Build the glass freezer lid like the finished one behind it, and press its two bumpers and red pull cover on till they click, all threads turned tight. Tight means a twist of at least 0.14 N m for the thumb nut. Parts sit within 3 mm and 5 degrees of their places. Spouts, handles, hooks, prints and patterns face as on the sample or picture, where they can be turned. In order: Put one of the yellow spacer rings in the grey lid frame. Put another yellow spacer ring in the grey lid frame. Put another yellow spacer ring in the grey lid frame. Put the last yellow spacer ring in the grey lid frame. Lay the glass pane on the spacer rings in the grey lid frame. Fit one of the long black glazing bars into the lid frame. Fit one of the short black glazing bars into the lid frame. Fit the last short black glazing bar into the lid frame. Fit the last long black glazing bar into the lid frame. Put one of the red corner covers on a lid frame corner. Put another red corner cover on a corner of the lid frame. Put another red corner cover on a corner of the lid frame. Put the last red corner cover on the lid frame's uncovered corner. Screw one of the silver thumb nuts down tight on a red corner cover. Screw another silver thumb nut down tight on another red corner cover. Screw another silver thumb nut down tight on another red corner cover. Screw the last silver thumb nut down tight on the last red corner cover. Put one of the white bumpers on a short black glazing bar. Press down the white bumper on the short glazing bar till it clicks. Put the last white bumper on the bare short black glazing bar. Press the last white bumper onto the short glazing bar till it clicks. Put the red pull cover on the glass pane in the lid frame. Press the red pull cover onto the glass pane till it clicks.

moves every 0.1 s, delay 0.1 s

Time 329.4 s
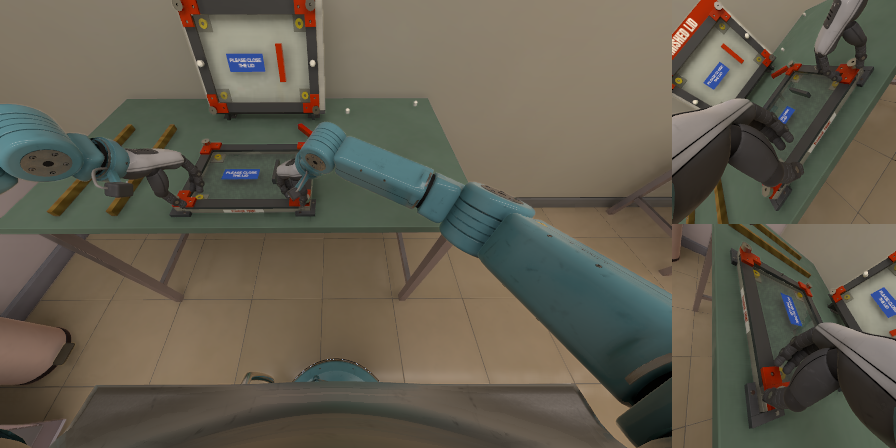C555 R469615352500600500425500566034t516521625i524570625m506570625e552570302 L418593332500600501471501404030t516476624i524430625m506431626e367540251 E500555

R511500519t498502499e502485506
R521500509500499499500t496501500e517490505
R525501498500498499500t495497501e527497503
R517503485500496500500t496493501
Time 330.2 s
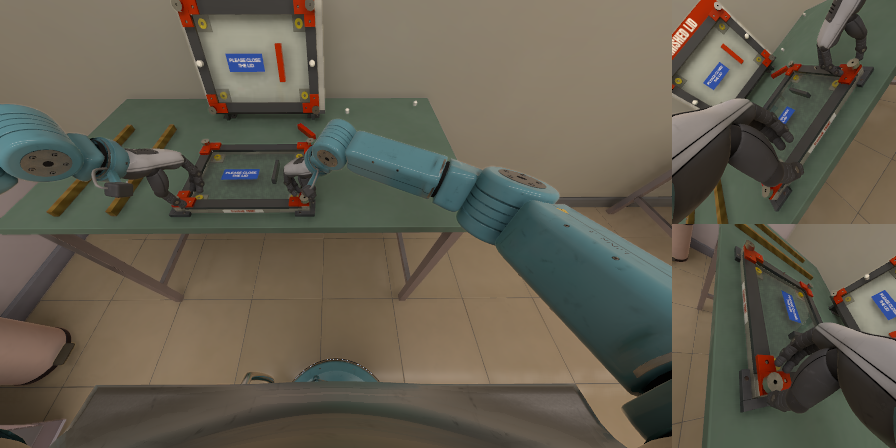C555 R473615352501600501420500560038t511517625i524570625m507571625e555565304 L418593332500600501471501404030t516476624i524430625m506431626e367540251 E500555

R482501511500494500500t504505500e476490501
R495500518500494500500t501507500e484486503
R508500519500494500500t499507500e496488503
R519500512501495500500t495506499e511494503
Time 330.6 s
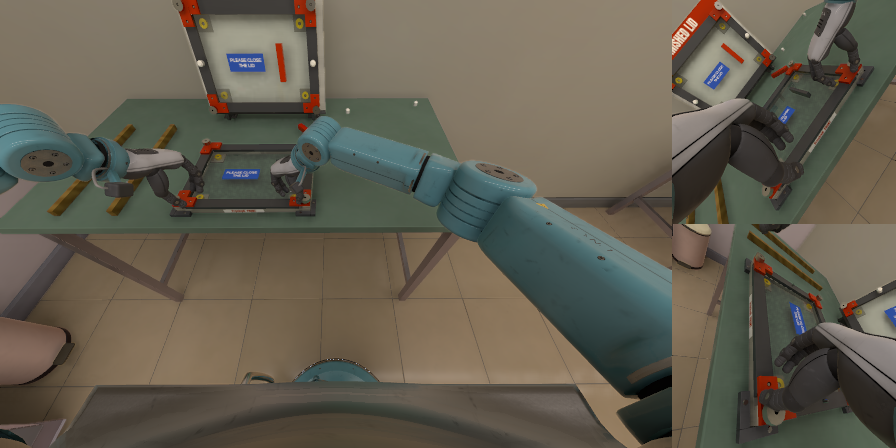C555 R468615356500600500415500553033t521522625i524570625m507571625e549561305 L418593332500600501471501404030t516476624i524430625m506431626e367540251 E500555

R525502501500495500500t493500500
R520503487500494500500t493494501
R509504477499494499500t497489502
R493503476499494500500t501488502
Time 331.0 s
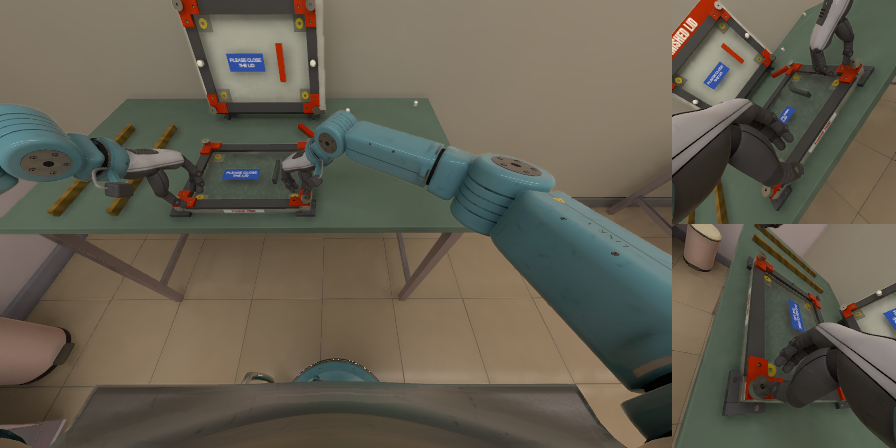C555 R474615356500600501412499548023t512532623i524570625m507571625e555561305 L418593332500600501471501404030t516476624i524430625m506431626e367540251 E500555

R482501483499494500500t504493501
R478501497500494500500t506499500
R480500509500494500500t506506500e471493500
R491500518500494500500t502512499e475492500
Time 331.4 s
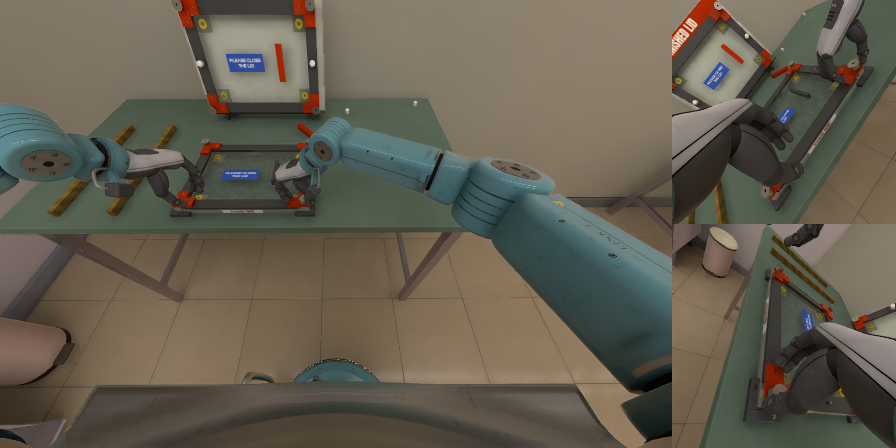C555 R468615351501600500408500539044t517511625i524570625m507571625e550561305 L418593333500600501471501404030t516476624i524430625m506431626e367540251 E500555

R504500521500494500500t498513499e485492500
R518501515500494500500t493508499e503495501
R524501503500494500500t492501500e520498503
R521502489500494500500t494495501e529502502
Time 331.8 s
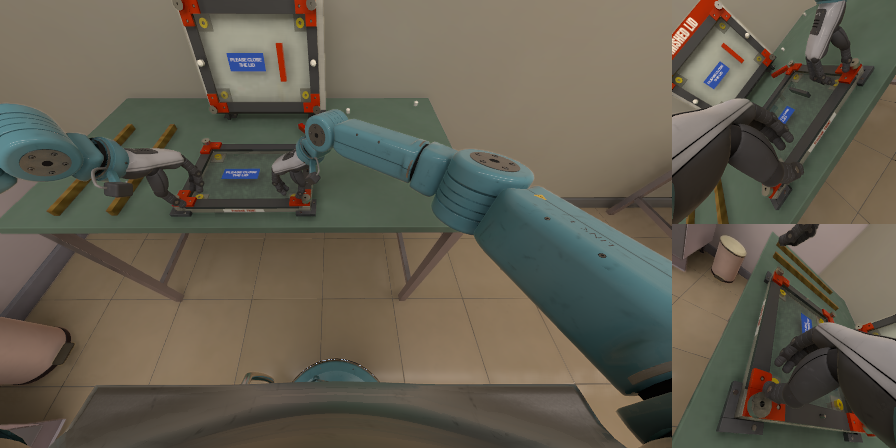C555 R470615357500600500405500532023t517533623i524570625m507571625e549558305 L418593332500600501471501404030t516476624i524430625m506431626e367540250 E500555

R512503478500494500500t498490502
R497502476499495500500t502490502
R484502481499496500500t505493501
R478501494t506499500
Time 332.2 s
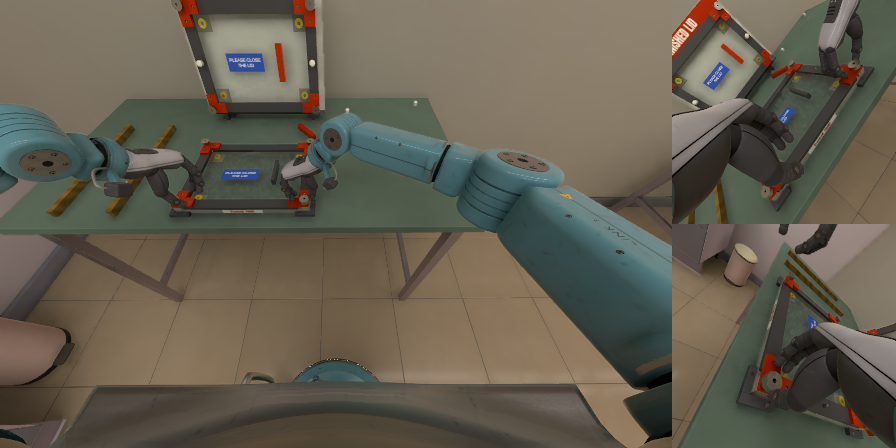C555 R473615350500600501403500525037t509518624i524570625m507571625e554559306 L418593332500600501471501404030t516476624i524430625m506431626e367540251 E500555

R479501507t506506500
R489500518t502513499
R502501522t497514499
R516501517t493509499
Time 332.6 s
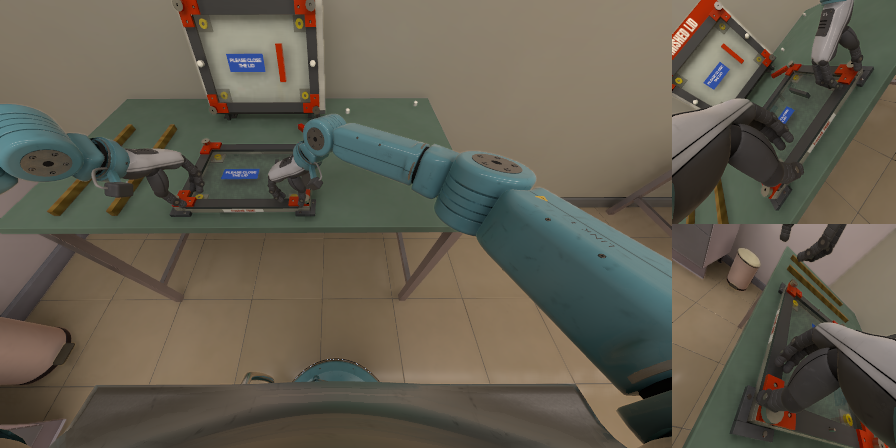C555 R466615353500600500403500524033t524523624i524570625m507571625e544559305 L418593332500600501471501404030t516476624i524430625m506431626e367540251 E500555

R524501506t491501500
R522502492t494495501
R515503481t497490502
R501503476t501489502
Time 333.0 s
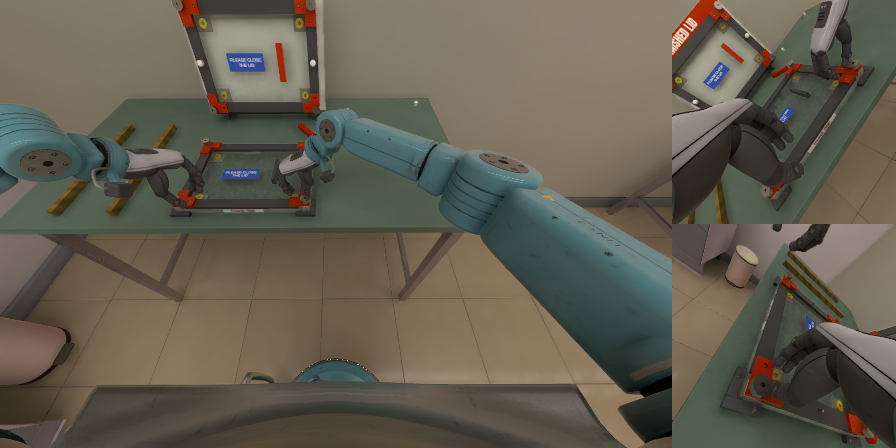C555 R474615354500600501403500524024t510531623i524570625m507571625e554560305 L418593332500600501471501404030t516476624i524430625m506431626e367540250 E500555

R493502478t505492501
R502501483t507498501
R516500492t506502500
R520500512t503503500
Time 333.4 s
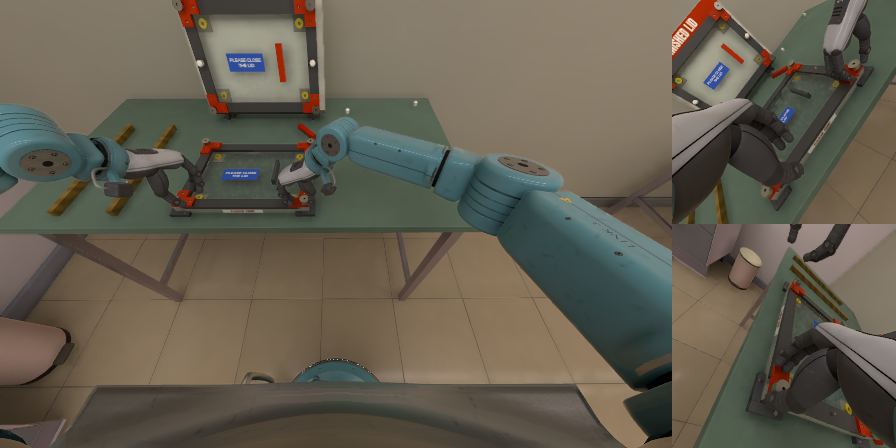C555 R475616347500600501403500523035t514520625i524570625m507571625e561561306 L418593332500600501471501404030t516476624i524430625m506431626e367540251 E500555

R513500528t500503500
R497501526
R483501512
R480500488
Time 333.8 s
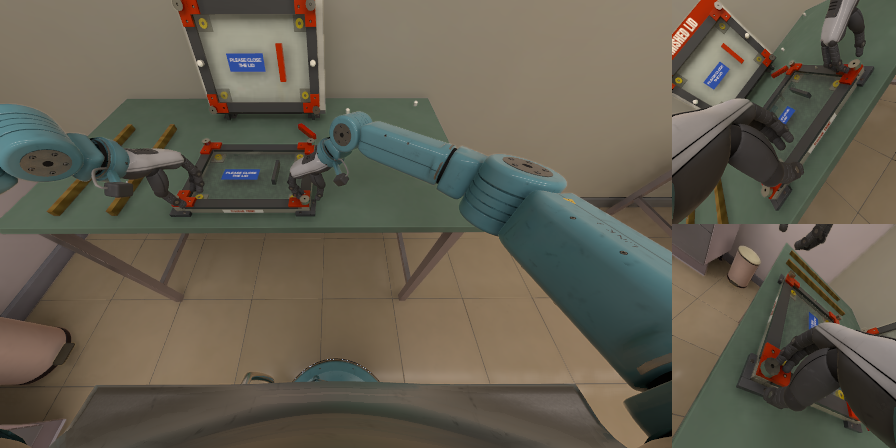C555 R477616355500600500403500523033t515523625i524571626m507571625e553561305 L418593332500600501471501404030t516476624i524430625m506431626e367540251 E500555

R488499472
R504500472e526499501
R515500485t506505499e526498501
R519500511
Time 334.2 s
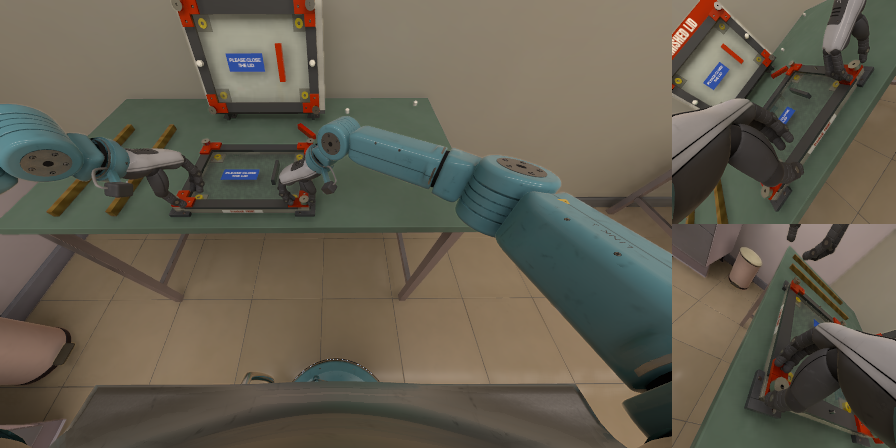C555 R475616347500600501403500523034t514522625i524570626m507571625e560561306 L418593333500600501471501404030t516476624i524430625m506431626e367540251 E500555

R512501528t501501500
R497500526
R483500512
R480499489t499500500
